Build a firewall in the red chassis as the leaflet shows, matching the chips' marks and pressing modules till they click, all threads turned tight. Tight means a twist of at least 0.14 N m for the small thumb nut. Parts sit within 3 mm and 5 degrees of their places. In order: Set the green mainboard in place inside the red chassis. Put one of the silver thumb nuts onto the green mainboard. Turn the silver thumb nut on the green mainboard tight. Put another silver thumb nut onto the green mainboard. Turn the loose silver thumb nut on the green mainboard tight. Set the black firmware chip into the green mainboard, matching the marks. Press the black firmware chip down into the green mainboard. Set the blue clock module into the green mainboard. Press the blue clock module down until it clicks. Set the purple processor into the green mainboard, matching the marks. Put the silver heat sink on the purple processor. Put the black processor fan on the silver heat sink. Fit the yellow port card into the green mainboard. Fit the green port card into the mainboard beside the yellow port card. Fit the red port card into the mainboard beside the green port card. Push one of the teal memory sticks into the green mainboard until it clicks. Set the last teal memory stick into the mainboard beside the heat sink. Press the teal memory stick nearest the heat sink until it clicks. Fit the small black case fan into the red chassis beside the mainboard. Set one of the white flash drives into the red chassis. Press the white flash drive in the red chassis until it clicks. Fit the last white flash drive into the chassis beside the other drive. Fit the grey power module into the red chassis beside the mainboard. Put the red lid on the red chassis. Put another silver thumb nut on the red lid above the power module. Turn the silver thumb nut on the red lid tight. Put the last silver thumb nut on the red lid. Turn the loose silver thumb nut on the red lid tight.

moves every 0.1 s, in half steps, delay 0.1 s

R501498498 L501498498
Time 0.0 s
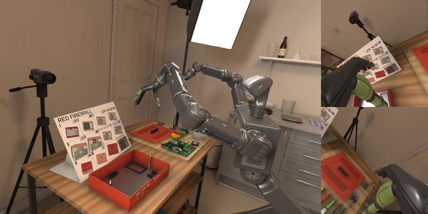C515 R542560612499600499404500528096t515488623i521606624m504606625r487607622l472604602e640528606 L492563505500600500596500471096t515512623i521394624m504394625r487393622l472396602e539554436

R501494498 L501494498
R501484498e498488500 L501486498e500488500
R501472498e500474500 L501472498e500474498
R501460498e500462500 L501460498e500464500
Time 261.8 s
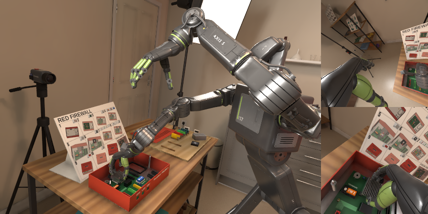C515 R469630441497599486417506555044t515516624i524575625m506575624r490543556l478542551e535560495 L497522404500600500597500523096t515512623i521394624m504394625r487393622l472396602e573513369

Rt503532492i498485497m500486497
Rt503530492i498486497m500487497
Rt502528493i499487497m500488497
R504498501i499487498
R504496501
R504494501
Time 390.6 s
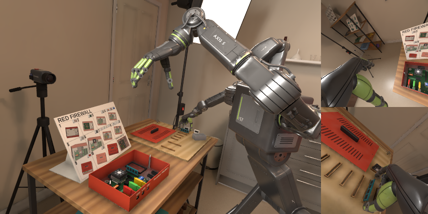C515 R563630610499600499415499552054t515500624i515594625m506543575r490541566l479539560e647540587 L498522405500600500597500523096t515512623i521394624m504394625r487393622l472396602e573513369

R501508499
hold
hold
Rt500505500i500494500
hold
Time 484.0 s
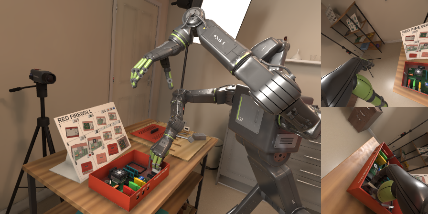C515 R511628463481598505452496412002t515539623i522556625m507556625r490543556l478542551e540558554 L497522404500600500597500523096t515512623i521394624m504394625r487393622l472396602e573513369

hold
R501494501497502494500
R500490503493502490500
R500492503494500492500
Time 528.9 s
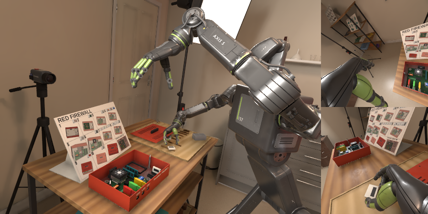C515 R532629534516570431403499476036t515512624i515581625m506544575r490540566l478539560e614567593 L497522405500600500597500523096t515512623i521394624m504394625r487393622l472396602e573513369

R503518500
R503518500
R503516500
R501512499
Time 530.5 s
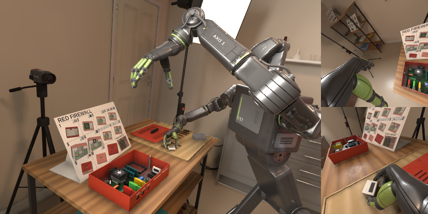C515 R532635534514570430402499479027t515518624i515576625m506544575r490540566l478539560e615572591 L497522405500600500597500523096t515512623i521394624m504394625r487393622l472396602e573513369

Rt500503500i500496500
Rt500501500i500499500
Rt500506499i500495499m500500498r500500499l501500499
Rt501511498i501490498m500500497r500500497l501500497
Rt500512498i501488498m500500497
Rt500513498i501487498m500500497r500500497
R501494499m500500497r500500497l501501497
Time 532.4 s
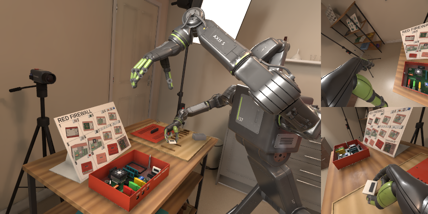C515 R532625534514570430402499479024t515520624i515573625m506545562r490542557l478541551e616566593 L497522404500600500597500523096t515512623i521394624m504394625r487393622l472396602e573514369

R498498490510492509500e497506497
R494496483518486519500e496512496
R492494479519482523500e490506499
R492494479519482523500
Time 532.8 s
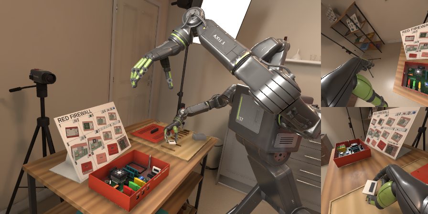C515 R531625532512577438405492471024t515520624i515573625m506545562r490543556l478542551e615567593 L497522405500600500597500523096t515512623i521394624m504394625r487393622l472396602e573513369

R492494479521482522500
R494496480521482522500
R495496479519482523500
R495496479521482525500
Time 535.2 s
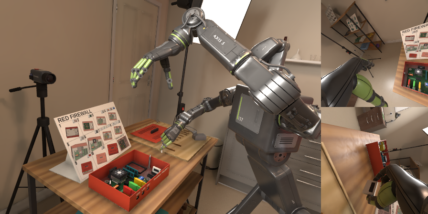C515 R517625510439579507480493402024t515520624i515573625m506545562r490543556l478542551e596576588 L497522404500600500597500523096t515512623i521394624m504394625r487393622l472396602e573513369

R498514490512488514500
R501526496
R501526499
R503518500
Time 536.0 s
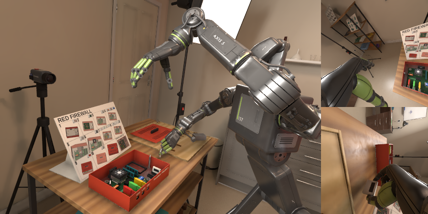C515 R516632508432573508487499401024t515520624i515573625m506545562r490543556l478542551e596580586 L497522404500600500597500523096t515512623i521394624m504394625r487393622l472396602e573513369

hold
R500502500500502503500
R501508501502502504500
R501510501
R503508500
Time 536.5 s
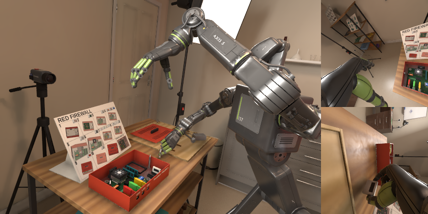C515 R516633508431572509487499401024t515520624i515573625m506545562r490543556l478542551e598582585 L497522405500600500597500523096t515512623i521394624m504394625r487393622l472396602e573513369

R501506499
R503504497
hold
R503500500
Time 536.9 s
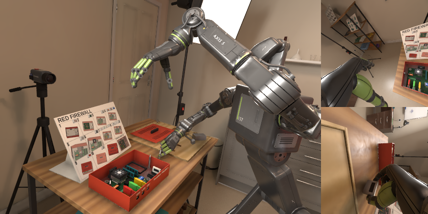C515 R516634508431572509487500401024t515520624i515573625m506545562r490543556l478542551e598583585 L497522404500600500597500523096t515512623i521394624m504394625r487393622l472396602e573513369

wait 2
Rt501506499i501494499
Rt501500500i500499500
Rt500498500i500502500
Rt500496500i500504500
Rt500492500i500508500m500499503r500499502l500499501
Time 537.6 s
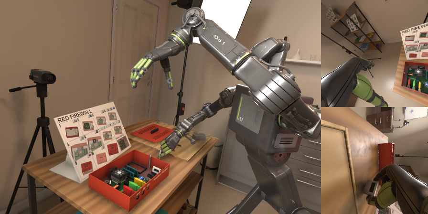C515 R516635509431572509487500401027t515518624i515576625m506545562r490543556l478542551e598583585 L497522404500600500597500523096t515512623i521394624m504394625r487393622l472396602e573513369

Ri500508500m500499506r501497503l500500503
Ri500505500m500500507r500498506l500499504
Rm500500506r500499504
Rm500500506r500500503l501498505
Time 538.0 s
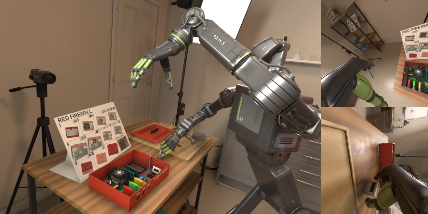C515 R516635509431572509487500401037t514511624i515583625m506544569r490540561l478541555e598583585 L497522405500600500597500523096t515512623i521394624m504394625r487393622l472396602e573513369

Rr500500502l501498503
Rr500500502l501499503
R501496499m500500501r500500502
R501488499r500500502l500500502
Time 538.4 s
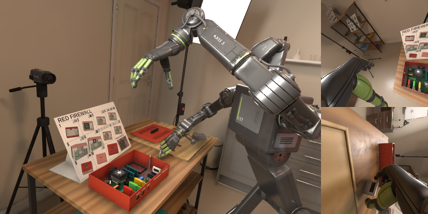C515 R516635509431572509487500401038t515511624i515583625m506544573r490540564l479539558e598583585 L497522405500600500597500523096t515512623i521394624m504394625r487393622l472396602e573513369

R503476497r500500502
R503464497r500500502
R503456500
R503454500
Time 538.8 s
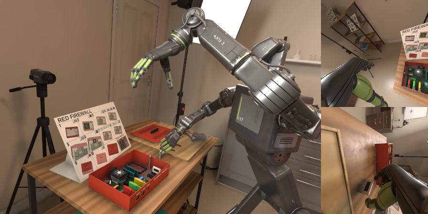C515 R516628508431572509487499401038t515511624i515583625m506544574r490540566l478539560e596579587 L497522404500600500597500523096t515512623i521394624m504394625r487393622l472396602e573513369

R503458500
R501468499
R501482499
hold
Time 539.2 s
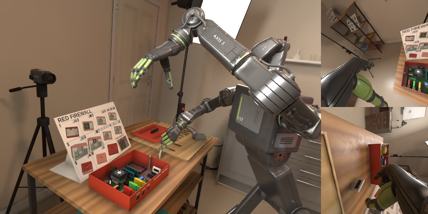C515 R516622508431572509487500401038t515511624i515583625m506544574r490540566l478539560e595575588 L497522404500600500597500523096t515512623i521394624m504394625r487393622l472396602e573513369

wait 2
Ri501501500m500500501
Rt500495501i502507501m500500512
Rt500487501i505512501m499509532
Rt500481499i507519499m499537547
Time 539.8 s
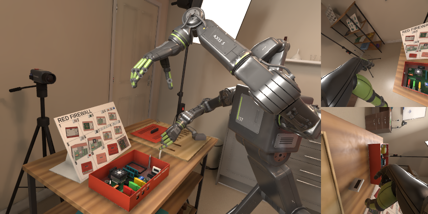C515 R516622509431572509487500401046t515505625i517589626m506544587r490540566l478539560e595575588 L497522404500600500597500523096t515512623i521394624m504394625r487393622l472396602e573513369

Rt501482498i506513499m500560538
Ri505511498m501547519
Ri502505499m501528503
Rt500499500m501511500
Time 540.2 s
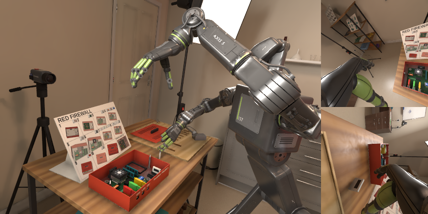C515 R516622509431572509487500401096t515488623i524606624m506599625r490540566l478539560e595575588 L497522404500600500597500523096t515512623i521394624m504394625r487393622l472396602e573513369

hold
Rm500504500
R501496499500508497500t500512501i500488501m500489499
R501490496500520492500
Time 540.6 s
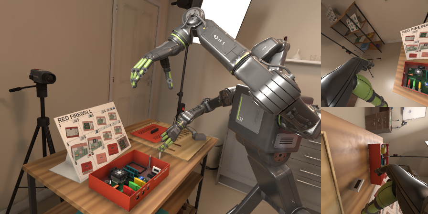C515 R516622509432573510484500401096t515490624i523603625m506604626r490540566l478539560e595577588 L497522405500600500597500523096t515512623i521394624m504394625r487393622l472396602e573513369

R500486494495534485500t500514501i500487501m500489500
R497488494492546479500t500512500i500489500m500488500
R496490496490554475500t500513500i500488500m500488500
R496490496486560474500t500512500i500490500m500488500
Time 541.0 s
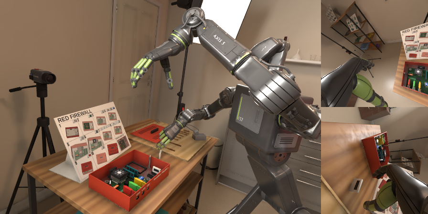C515 R516620508450583525454499411064t515507624i523586626m506587625r490540566l478539560e593591578 L497522404500600500597500523096t515512623i521394624m504394625r487393622l472396602e573513369

R496492496483564474500t500511500i500489500m500488500
R497494497482564475500t500510500i500488500m500488500
R497496500479564478500t500509500i500488500m500488500
R497496500475564483500t500509500i500487500m500488500e487546428
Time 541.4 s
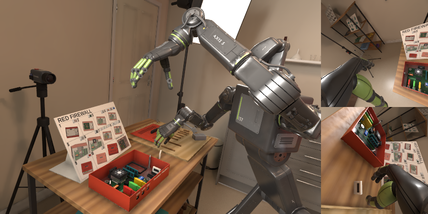C515 R515620508480594529418500443037t515520624i523572626m506572625r490540566l478539560e588604563 L497522404500600500597500523096t515512623i521394624m504394625r487393622l472396602e573513369

R497498503472564486500t500510500i500494500m500495500
R499500504473562488500t500505500i500495500m500495500
R499502504474558493500t500504500
R500504503477550495500t500502499i500496499
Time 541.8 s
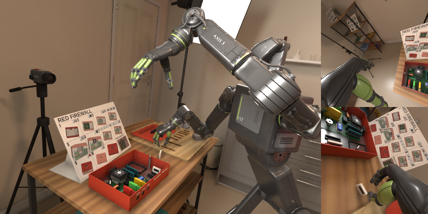C515 R515620508499599512401501485022t515528625i523564626m506565625r490540566l478539560e588611550 L497522404500600500597500523096t515512623i521394624m504394625r487393622l472396602e573513369

R501506501481542497500t501511497i499493498m500494498r500500498l501500498
R501508501484534499500t500501500i500500499m500499500r500501500l501500500
R501508501489520500500i500502501r500500501
R501502501496508502500i501504501r500500501
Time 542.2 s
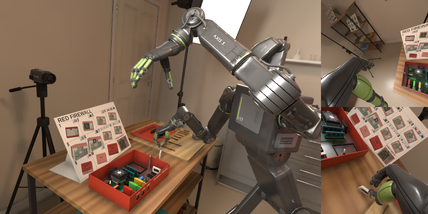C515 R515622508502600500401502510015t515532624i523562625m506562625r490540566l479539560e591615544 L497522404500600500597500523096t515512623i521394624m504394625r487393622l472396602e573513369

R501498501
Rm500501500
hold
R503504500500500500500
R501516501500502500500
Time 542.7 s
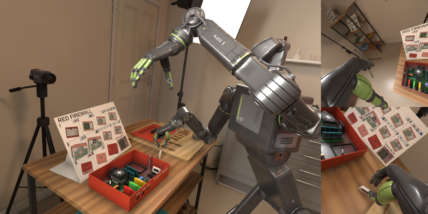C515 R515622508501600500401502511019t515530624i524563625m506563625r490540566l479539560e592615544 L497522404500600500597500523096t515512623i521394624m504394625r487393622l472396602e573513369

R501528501
R503534500500502500500
R503532500
R503528500
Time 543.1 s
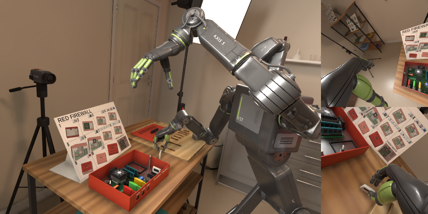C515 R515629508502600500401502513019t515530624i524563625m506564625r490540566l479539560e596616544 L497522404500600500597500523096t515512623i521394624m504394625r487393622l472396602e573513369

R501518499500500500500
hold
R503500500
hold
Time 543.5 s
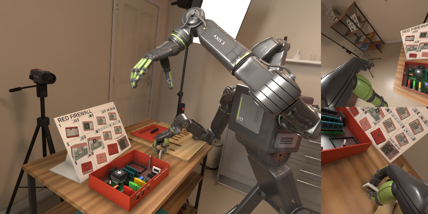C515 R515632508502600500401502513019t515530624i524563625m506564625r490540566l479539560e597616544 L497522404500600500597500523096t515512623i521394624m504394625r487393622l472396602e573513369

hold
Rt500505500i500495500m500495500
hold
Rt500505500i500495500m500495500
Rt500505500i500496500m500496500
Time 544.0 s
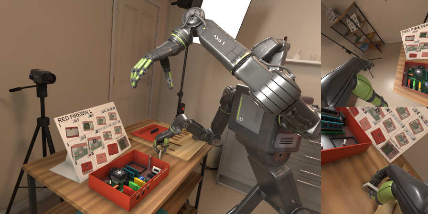C515 R516632508502600500401502513011t515534624i524559625m506559625r490540566l479539560e597616544 L497522404500600500597500523096t515512623i521394624m504394625r487393622l472396602e573513369

Rt500505498i499497499m500497499l500500499
Rt501518494i498491497m500492496r500500498l500500498
Rt503528487i497486494m499487493r500500497l500500497
Rt503528487i497486494m499487493r500500497
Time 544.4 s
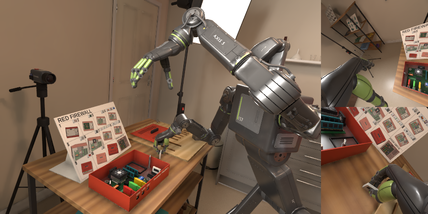C515 R516632508502600500401502513003t515538624i523556625m506557625r490540565l479539559e597616544 L497522404500600500597500523096t515512623i521394624m504394625r487393622l472396602e573513369

Rt503526488i497486494m499487493r500500497l501500497
R500494500t503524489r500500497
R500488500t503522490i498487495m499488494r500500497l501501498
R503484500t503520491i499488495m499489495r500500497l500500498
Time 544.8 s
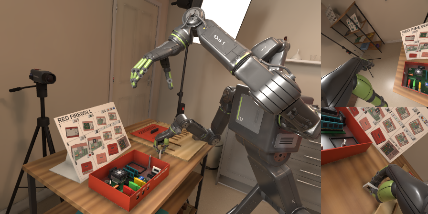C515 R515632508502600500401502513002t515539623i522556625m507556624r490540561l479539555e597616544 L497522404500600500597500523096t515512623i521394624m504394625r487393622l472396602e573513369

R503474500t502519492l500500498
R503460500t502518493i499489496m499490496r500501497l500500498
R501452499t502517493i498490496l500501498
R500450500t502516494i498491497m498491496
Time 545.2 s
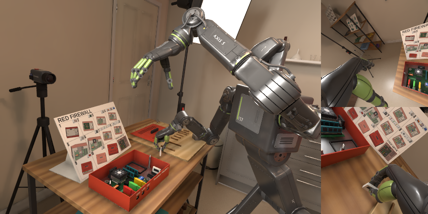C515 R516626508502600500401502513003t515539624i524556625m507556625r490540558l479540553e593615543 L497522404500600500597500523096t515512623i521394624m504394625r487393622l472396602e573513369

R500460500t502515494i498492497m499492496r499501499l500501499
R503480500t502514495l500501499
Rr500501499
Rm499493496r500501499l500501499
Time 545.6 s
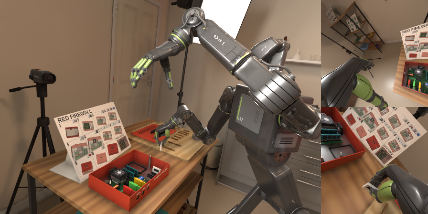C515 R515619508502600500401502513003t515538624i524556625m507556625r490541557l478541552e589615543 L497522404500600500597500523096t515512623i521394624m504394625r487393622l472396602e573513369

Rt501514495i499492497
hold
Rt502515494r500501499
R500498500
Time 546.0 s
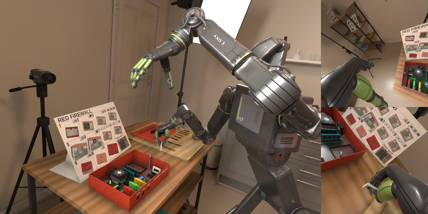C515 R516619508502600500401502513003t515538624i524556625m506556625r490542556l478542551e589615543 L497522404500600500597500523096t515512623i521394624m504394625r487393622l472396602e573513369

Rt502516494m500492496
Rt502517494i498491497m500491496
Rt502518493i497490496
hold
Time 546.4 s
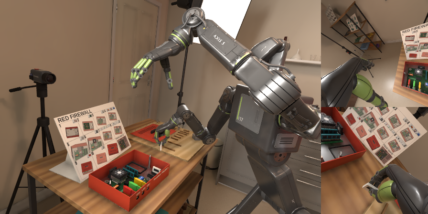C515 R515619508502600500401502513003t515538624i524556625m507556625r490543555l478542551e589615543 L497522404500600500597500523096t515512623i521394624m504394625r487393622l472396602e573513369

R501494499t502517494i498491497
R501476496500498500500
R501452487500492500500t502516494i499492497m499492496
R497438465500476500500t502514495
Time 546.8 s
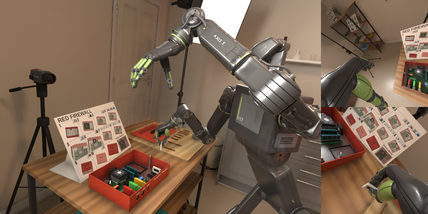C515 R515616508502600500401502512003t515538624i524556625m507556625r490543555l478542551e585614542 L497522404500600500597500523096t515512623i521394624m504394625r487393622l472396602e573513369

R492434441499460501500t501513495i498493497m499493497
R488446416499446504500t501512496i498494498m499494497
R484464399499436504500t501511496
R484480390497432503500
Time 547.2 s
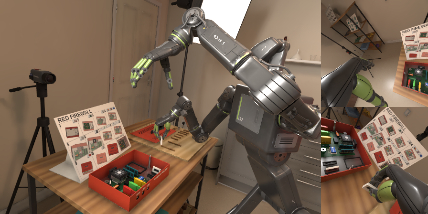C515 R513604493500600500402500478003t515538624i524556625m507556625r490543555l478542551e572610536 L497522404500600500597500523096t515512623i521394624m504394625r487393622l472396602e573513369

R484492387496430502500
R484504387496430502500t501512496
R483514389494434503500
R484534399494442503500t502513495i499493497
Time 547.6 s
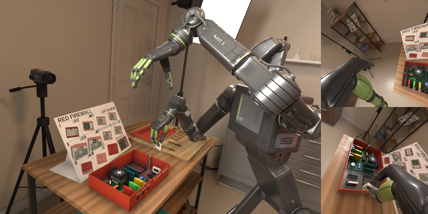C515 R509604469500600498426499433003t515538624i523556625m507556625r490543555l478542551e562606528 L497522404500600500597500523096t515512623i521394624m504394625r487393622l472396602e573513369

R488556418496454502500
R495572455496474502500
R501576484t501514495m499493497
R504570501t502517494i498491497m499492496
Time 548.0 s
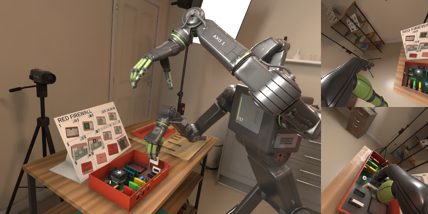C515 R506616454499600496448496415003t516538624i524556625m507556625r490543555l478542551e564607525 L497522404500600500597500523096t515512623i521394624m504394625r487393622l472396602e573513369

R503554503m499491496
R501530501t502518493
R501508501500500500500t502517494
Rt502516494m499492496
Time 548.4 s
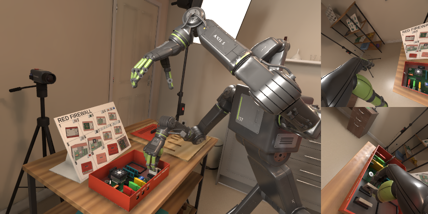C515 R506626454499600495447496415003t515538624i524556625m506556625r490543555l478542551e567609526 L498522404500600500597500523096t515512623i521394624m504394625r487393622l472396602e573513369

Rt502514495i498492497
R501498501t501513495m499493497
Rt501513496i499493497m500494497
R501500501t501512496
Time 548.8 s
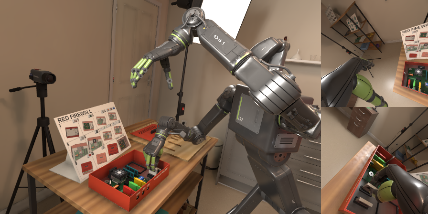C515 R506626455499600496447496415003t515538624i523556625m505556625r490543555l478542551e567609526 L497522404500600500597500523096t515512623i521394624m504394625r487393622l472396602e573513369

R500504503499498501500
R499508504
R500506503
R501504501i499494498
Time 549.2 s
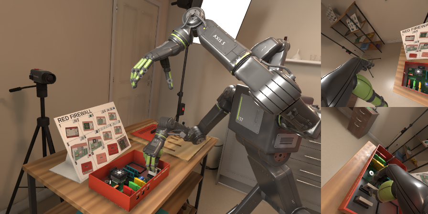C515 R506627455499600495448495415003t515537624i524556625m506556625r490543555l478542551e568609527 L497522404500600500597500523096t515512623i521394624m504394625r487393622l472396602e573513369

hold
hold
hold
R501498499
R503498497499500501500
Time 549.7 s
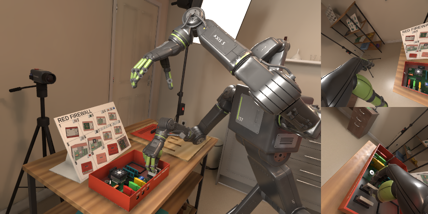C515 R506628455499600495448495415003t515538624i524556625m506556625r490543555l478542551e568609527 L497522404500600500597500523096t515512623i521394624m504394625r487393622l472396602e573513369

hold
R503500500
hold
R501500501
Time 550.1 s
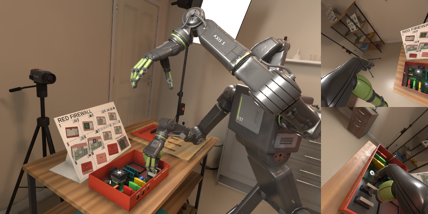C515 R506628455498600495448495415003t515538624i524556625m506556625r490543555l478542551e569610527 L497522404500600500597500523096t515512623i521394624m504394625r487393622l472396602e573513369

R501502501
hold
Rt502511496
hold
